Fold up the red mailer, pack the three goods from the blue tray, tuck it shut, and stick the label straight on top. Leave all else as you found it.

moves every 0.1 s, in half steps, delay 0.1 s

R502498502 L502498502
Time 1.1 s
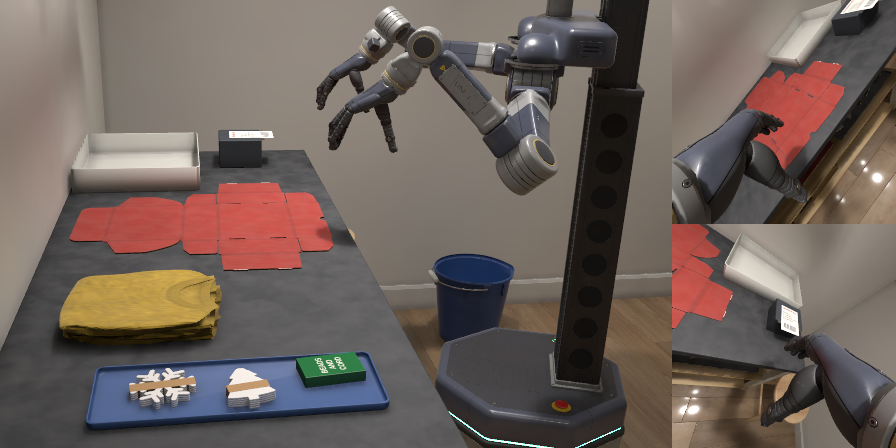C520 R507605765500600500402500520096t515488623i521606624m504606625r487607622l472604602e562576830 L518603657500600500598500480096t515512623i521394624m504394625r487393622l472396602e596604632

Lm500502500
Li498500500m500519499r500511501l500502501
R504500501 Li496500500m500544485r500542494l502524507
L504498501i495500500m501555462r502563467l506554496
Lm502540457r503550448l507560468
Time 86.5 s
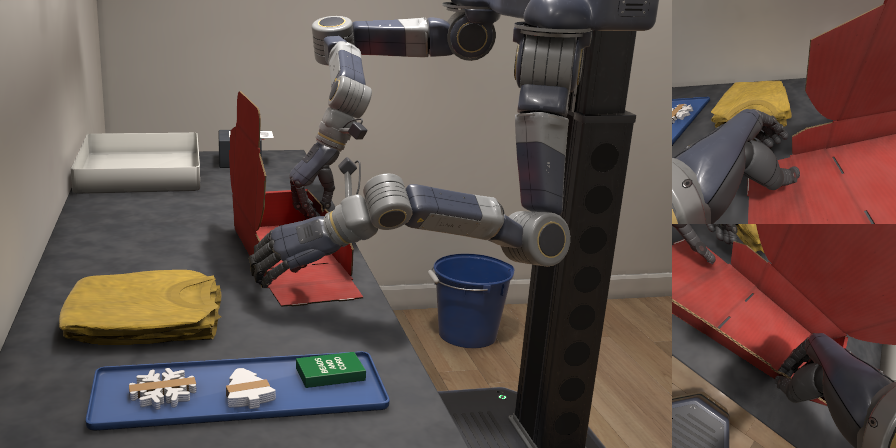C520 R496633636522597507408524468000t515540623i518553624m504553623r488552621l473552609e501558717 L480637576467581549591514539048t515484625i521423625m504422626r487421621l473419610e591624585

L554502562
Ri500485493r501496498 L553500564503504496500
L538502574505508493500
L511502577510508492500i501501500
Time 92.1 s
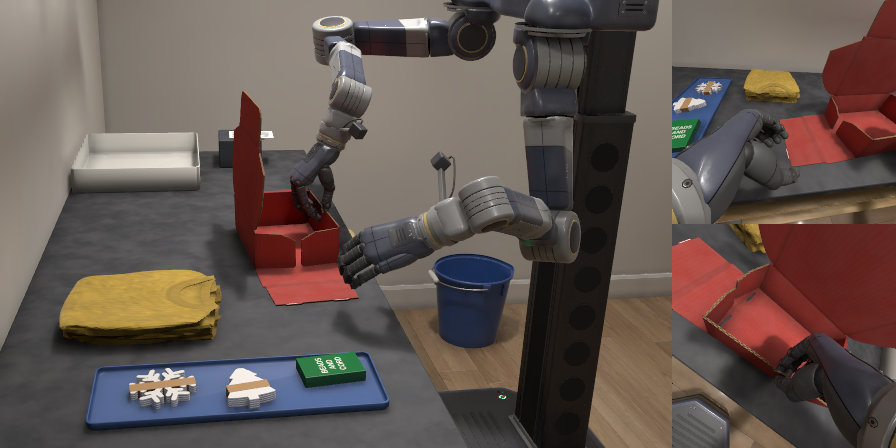C520 R496633636522597507408524469000t516540623i522553624m505553623r488552621l473552609e501558717 L517628561472574561593506536047t515484624i521422625m504422625r487421621l473419610e600626592

R500496502503498494500 L500508500
R494478499504496491500 L501520496500502500500
R485456495507494483500 L501532492500504502500
R479446492508494477500 L503538494500504502500
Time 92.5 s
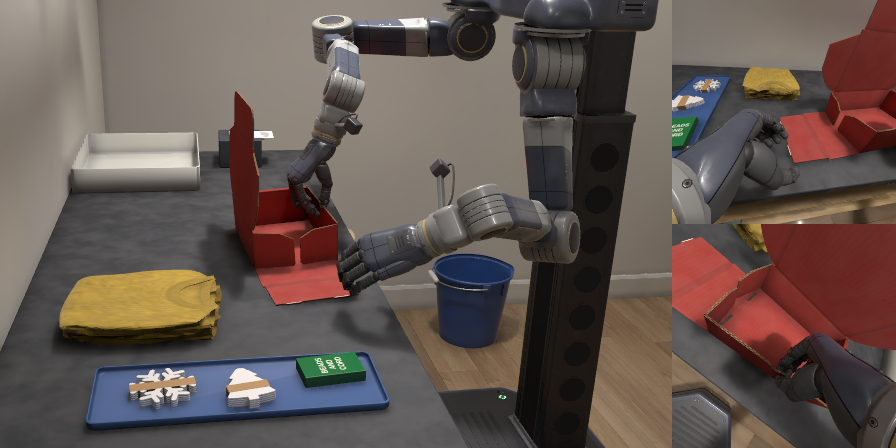C520 R495629635530595511411532467000t516541623i522554624m505553624r488552621l473552609e501556716 L517633559473574562594506533047t515484624i521422625m504422625r487421621l473419610e600626592

R475450491509496475500 L504538503
R481464495507498481500e498484477 L501530516
R492482499504500491500 L494514533
R506508503499500504500t502526487i498482492 L491502537
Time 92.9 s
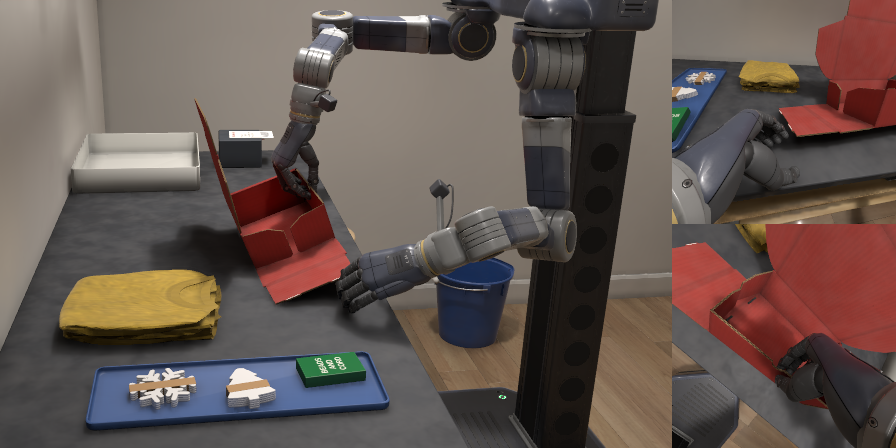C520 R491621634542589516417545468000t516541623i522554625m505553624r488552621l473552609e500554713 L517639562473574562594506533047t515484624i521422625m504422625r487421621l473419610e599626595

R521532510493500517500 L493496529498502500500
R531548510489500527500 L494496521498502502500
R535556508488500530500i500484493 L495498519498502502500
R530548505490500525500e502518511 L494484523495504503500i501501500r500501500l500501500
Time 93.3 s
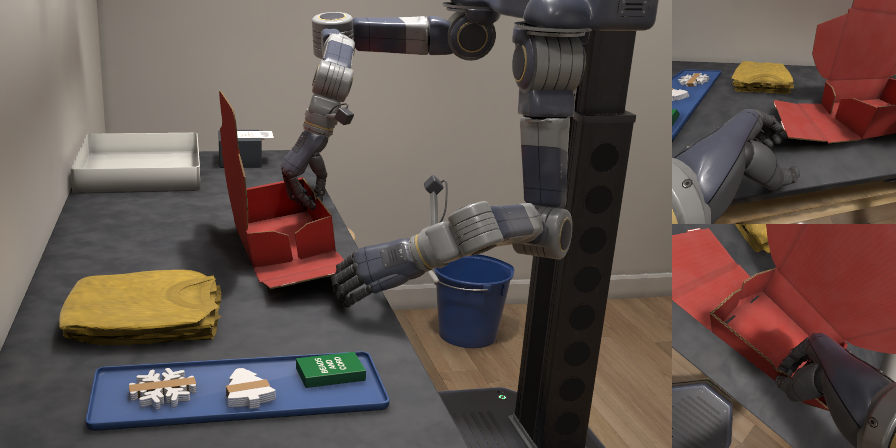C520 R495629636529595512411531466000t514541623i519554625m505553624r488551621l473552609e501555716 L515639566473574561594508533047t515484624i520421625m504422625r487421621l473419610e598627600

R518530503494500511500e501510504 L491458529491508506500i501502500
R508514501e500504498 L489440539484510511500t500497500i500501500e502504502
R506512503 L489434551477514516500t500492499i500503500m500501500
L485436562474516520500t500487498i500506500m500503500r500501500l500501500
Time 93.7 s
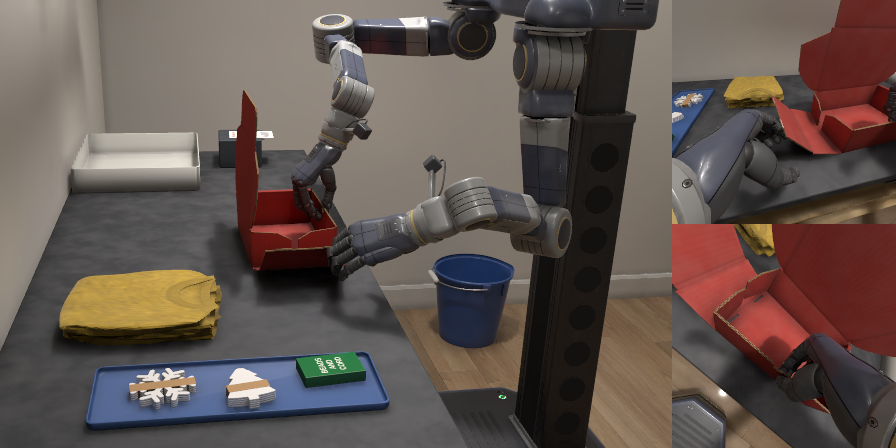C520 R497633636520598508409522465000t514541623i516554624m505553623r488550620l473552609e501557717 L513630573471578555595517526045t515483624i521422625m504422625r487422621l473420610e598627603

L479442571472518521500t501483497i500509499m500505500
L478452575468520523500t500505501i501500500m500501500r500501500l500501500
L475464581468520523500t499511502r500501500
Rt505527486m500493497r500500501 L478480579474516520500t499514502i501492501m500496501r500498500l500498500
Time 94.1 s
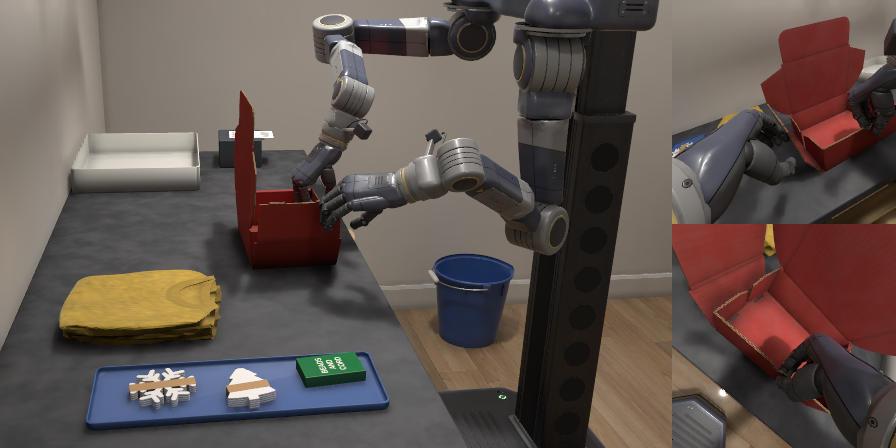C520 R497633636521598508409522465000t514541623i516554624m505553623r488550620l473552609e501558717 L507617591464585539592538504036t515477624i521427625m504425625r488423622l473421610e598627611

L483496572481512515500i501492500r500498500
L489514563488508510500t500506500i500491500m500495500r500496500l500496500
Rr500498499 L492528554495504505500i500493500m500497500e506480582
L495536542498502502500e506478570
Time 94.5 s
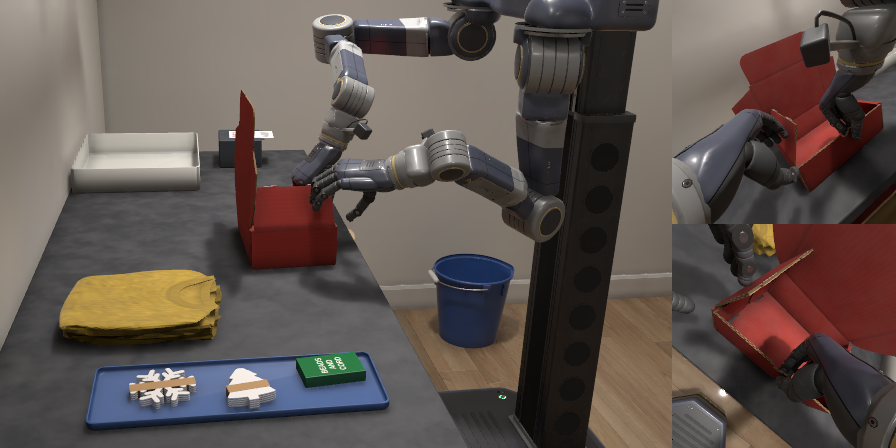C520 R497633636520598508409522465000t514541623i516554624m504553623r488551621l473552609e501558717 L504620605459585532589545494051t515486625i521419625m504420625r487420622l473417610e599624628

L495538528i501496501e506482548
L497534516
R504510501 L499524508
L500514502i500503500
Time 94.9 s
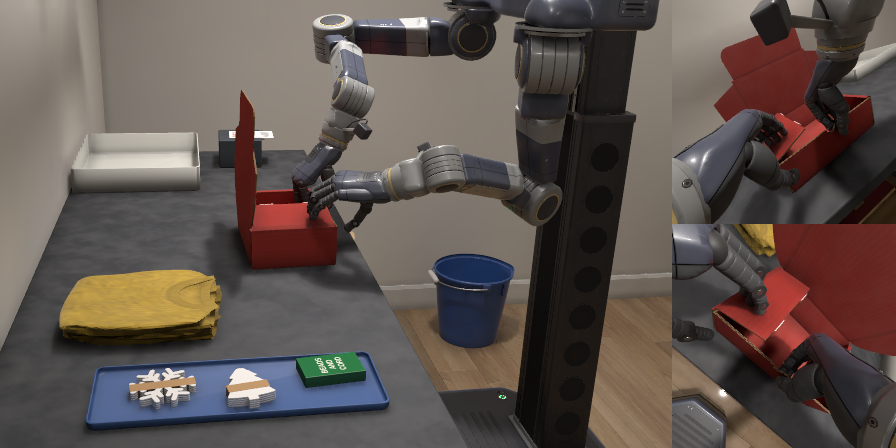C520 R497633636521598508409522465000t514541623i516554624m504553623r488550621l473552609e501558717 L503626609458585532589546493055t515487625i522415626m504420625r487419621l473417610e600621636

Li500504499
Ri503484492m500494497
hold
hold
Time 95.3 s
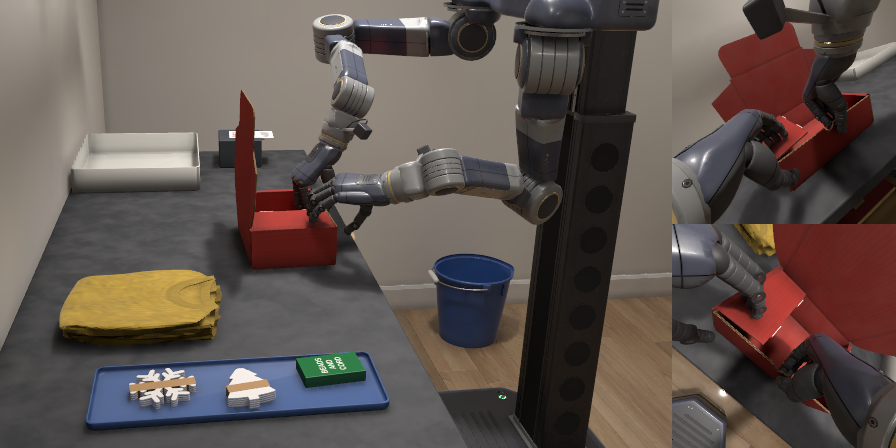C520 R497633636521598508409522465000t514541623i517554624m504553623r488550621l473552609e501558717 L503627609458585532589546493053t515487625i521419625m504420625r487419621l473417610e601621636

L498504500501502496500
L496504499499504492500t500499500i500501500r500501500l500501500
L492506501498510487500t500495499i499503500m500501500
L490510500495514483500t501492499i499504500m500502500
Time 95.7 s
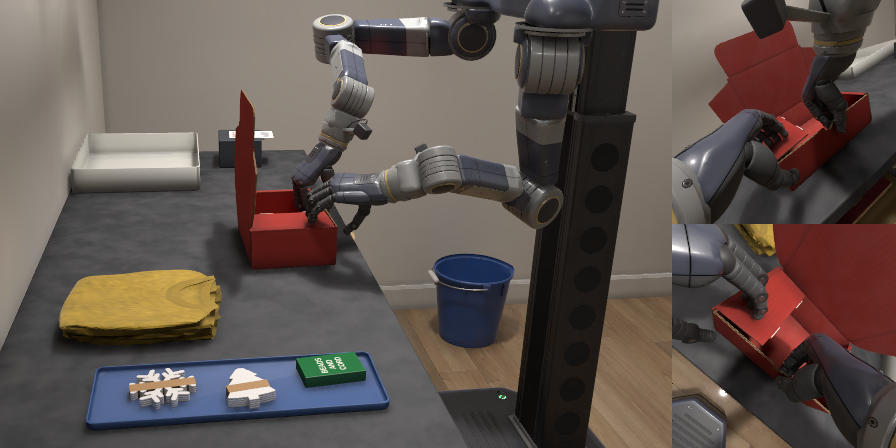C520 R497633636521598508409522465000t514541623i517554624m503553623r488550621l473552609e501558717 L503627609462587532590543490052t515487624i521420625m504420625r487420621l473418610e600622633

L494512499491518484500t500496500i500502500m500501500
L496514497488522490500t500503500i500498500m500498500r500498501l500498500
L496514497487526492500t500507500i500496500m500497500r500497501
L497512495487526492500t500506500m500497500
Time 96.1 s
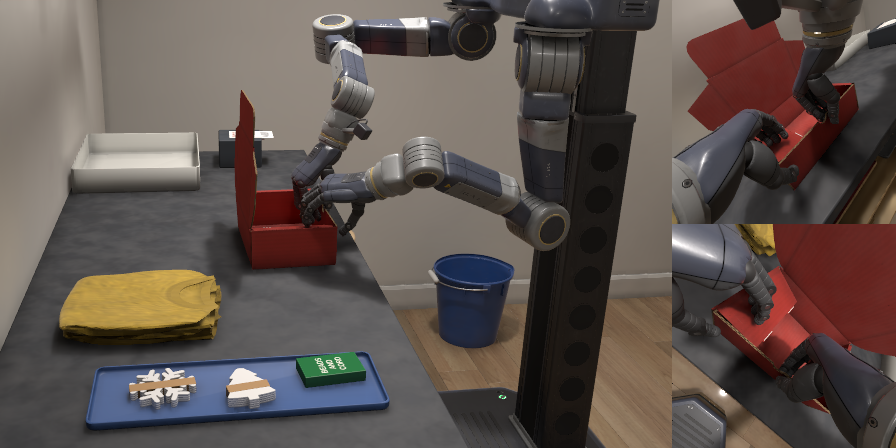C520 R497633636521598508409522465000t514541623i517554624m503553623r488550621l473552609e501558717 L502629609474592529590534473048t515483624i521421625m504420625r488418621l473417610e599627615

L499512496485526491500t500505500i500496500m500497500r499498500l500498500
Ri503483493m501495498r500499500 L499512496483528491500t500504500i500496500m500497500r499498500l500497500
L495512493483530493500t500504500m500497500r499498500e476482396
L493512493483530493500t500503500i500497500m500497500r499498500l500497500
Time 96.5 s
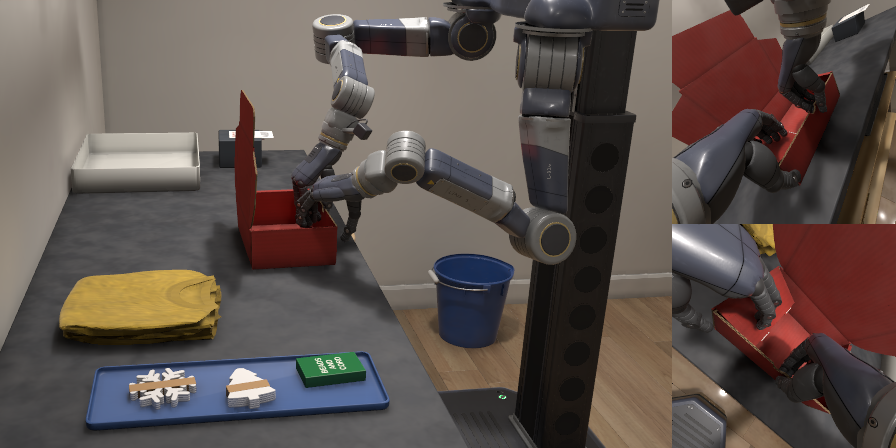C520 R497633636521598508409522465000t514541623i517554624m504553623r488551621l473552609e501558717 L501631608485597521582524448060t515490624i521416625m504416625r488413621l472413610e595625588

L495512493483530493500
L493510493483530493500i500500501m500500501r499501501l500500499
L491512492485532493500i500501500r500502501l500501500
L489514492489534496500t500498500i500501500m501500500r500501500l500503500
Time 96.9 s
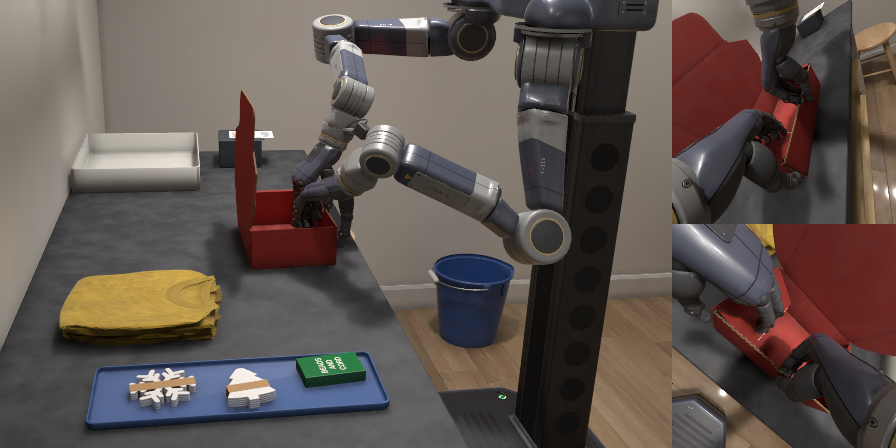C520 R497633636521598508409522465000t514541623i517554624m504553623r488550621l473552609e501558717 L500633607492599513570515430063t515492624i521414626m504414625r487412622l473412609e589621576

L489514492491532496500t500491500i500504500m500502499l500505500
L489512492492530497500t500491500r500501500
L491510492494526499500
L495510493494520499500
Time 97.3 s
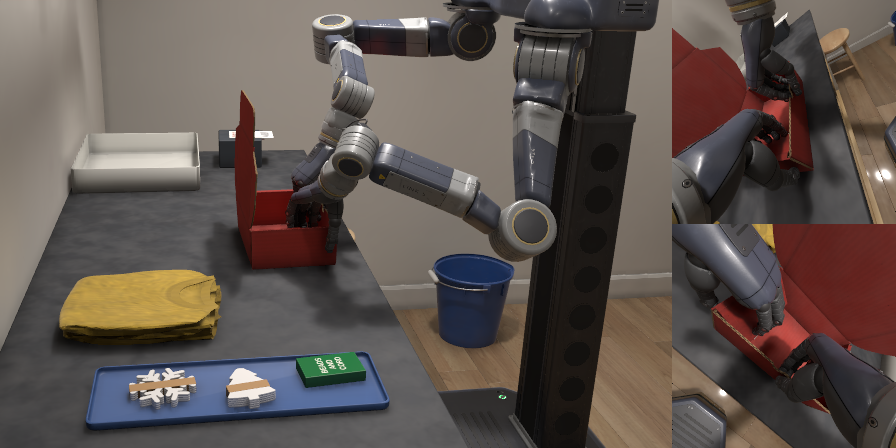C520 R497633636521598508409522465000t514541623i517554624m504553623r488550621l473552609e501558717 L497636606496600507549509413053t515484624i521418626m504415625r487413622l473417609e579614566

L495510493496516497500r500501500
Ri502482491 L495510493496516497500t500496500i500504500m500505501l500501500
L497510493496514497500t500496500l500504500
Ri500484493 L497508495494512499500t500496500i500504500m500504500r500501500l500504500
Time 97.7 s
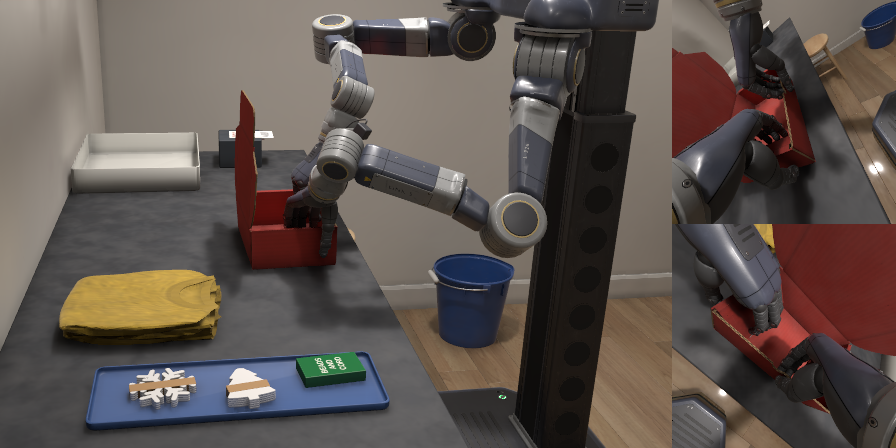C520 R497633636521598508409522465000t517540623i524553624m504552623r488550621l473552609e501558717 L496638604498600505538505407046t515481624i521421626m504418625r487414622l472419609e575611564

Ri497489495 L497510495494512499500t500496500i500504500m500504500l500505500
Ri498487494r500497498 L499510494494512497500t500496500i500504500m500504500
Rt503527487i501483493r501496498 L499510494494512497500t500496499i500504499r500501500l500503500
Ri499485494 L499510496496510499500t500496499i500504499m500503499l500503500e488486490
